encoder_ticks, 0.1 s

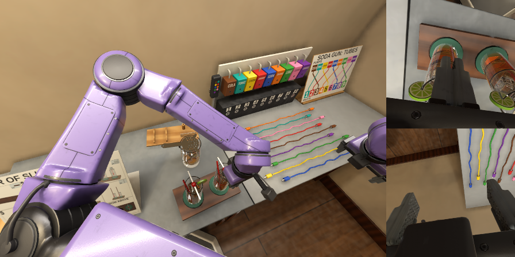R joints 148 67 35 122 -72 -101 -51, 487 -377 1115, 33 -38 -86, 76 65 0, 94. L joints 114 9 68 113 86 78 -64, 340 -45 1014, 0 0 -100, -68 73 0, 4. Torso joints 827. Base. Head 20 51. Camera 122 25 1537, 59 22 -78, 34 -94 0
3731,2805,2452,3434,1232,903,1464,94,3351,2151,2823,3328,3021,2931,1322,4,827,0,0,2048,2275,2627

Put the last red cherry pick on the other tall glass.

3732,2806,2451,3435,1231,903,1465,94,3341,2144,2816,3328,3011,2920,1332,18,827,0,0,2048,2274,2627
